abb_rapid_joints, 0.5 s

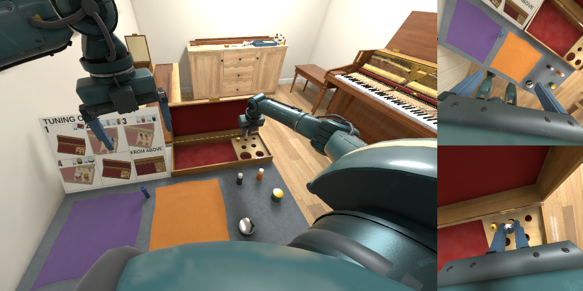R joints 52 49 -53 58 60 -69 -158, 579 -477 73, 26 -10 -96, -31 -95 1, 18. L joints 104 9 -82 87 -76 101 -99, 416 -28 371, 0 0 -100, 0 -100 0, 110. Torso joints 482. Base. Camera 101 -41 594, 62 -36 -69, -50 -87 0
T_ROB_R: MoveAbsJ [52.4,49.3,-53.1,58.5,59.9,-68.6,-157.5], vmax, fine, tool0;
T_ROB_R: g_MoveTo 17.8;
T_ROB_L: MoveAbsJ [104.4,9.1,-81.6,87.4,-76.1,101.0,-99.4], vmax, fine, tool0;
T_ROB_L: g_MoveTo 110.0;
Set_torso [482.3];
Set_base [0.0,0.0,0.0];

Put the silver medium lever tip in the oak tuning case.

T_ROB_R: MoveAbsJ [51.8,48.8,-53.2,57.8,59.6,-67.5,-157.6], vmax, fine, tool0;
T_ROB_R: g_MoveTo 11.8;
Set_base [-0.1,-0.1,0.0];
